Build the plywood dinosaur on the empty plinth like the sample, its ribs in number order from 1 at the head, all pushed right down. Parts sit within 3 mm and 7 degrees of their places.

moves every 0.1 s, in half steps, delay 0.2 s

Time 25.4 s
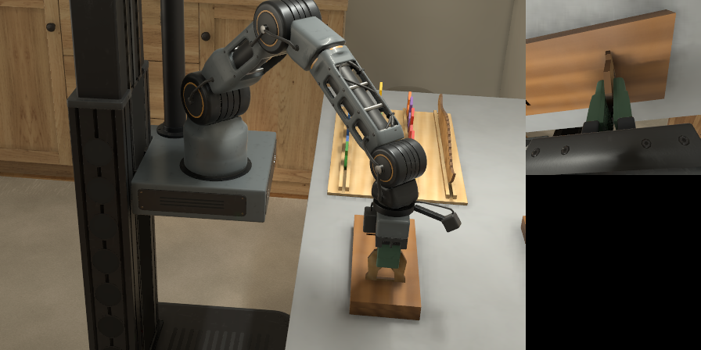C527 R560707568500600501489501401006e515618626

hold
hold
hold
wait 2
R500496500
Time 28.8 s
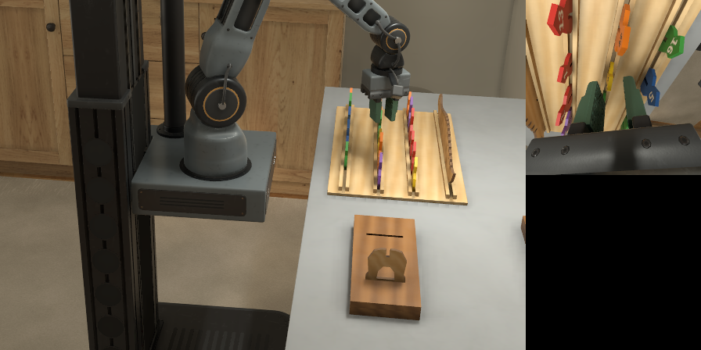C527 R573694701500600500404500473026e505597679

R514504614500528500500
R513504612502530499500
R511504611502528499500
R509504600501524502500
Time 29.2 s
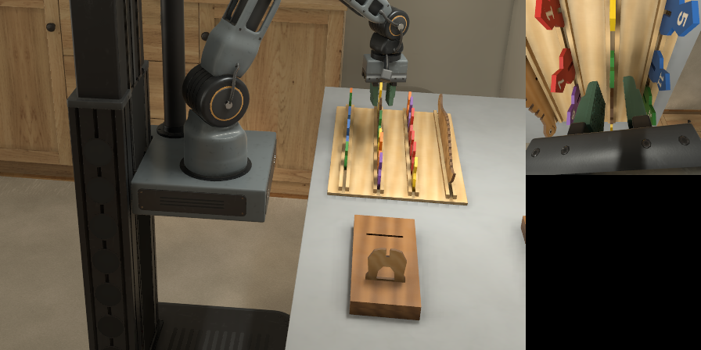C527 R576695728500600500400500497026e513603692

R509504573501518502500
R506504545502512499500
hold
hold
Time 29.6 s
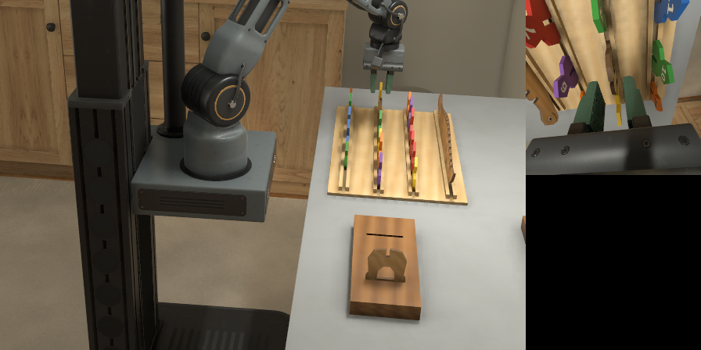C527 R577695743499600500401499511026e517607699

R502502499
hold
R502508499500500500489
R503522498
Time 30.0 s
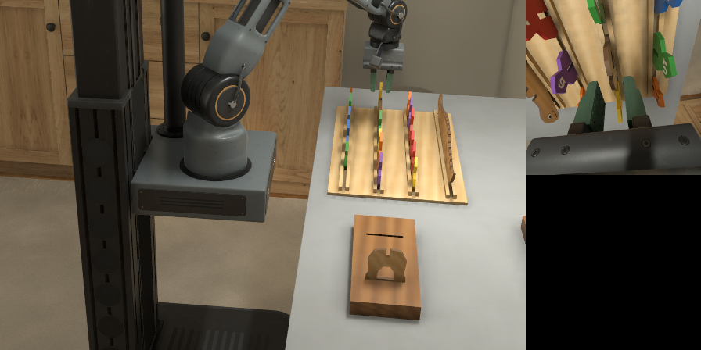C527 R577695745500600500401500512026e517608700

R503538498
R504550499
R503552498
R502546499
